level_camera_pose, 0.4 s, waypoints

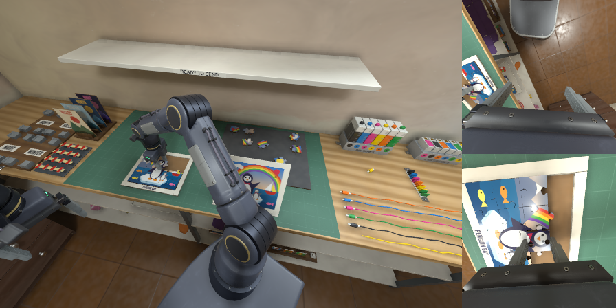R -329 646 504, 0 100 0, 19 0 98, 45. L -424 435 129, 0 100 0, -60 0 -80, 110. Base. Head -53 49. Camera 674, 0 75 66, 100 0 0
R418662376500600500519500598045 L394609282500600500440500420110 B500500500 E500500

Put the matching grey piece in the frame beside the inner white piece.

R418662376500600500520500598056
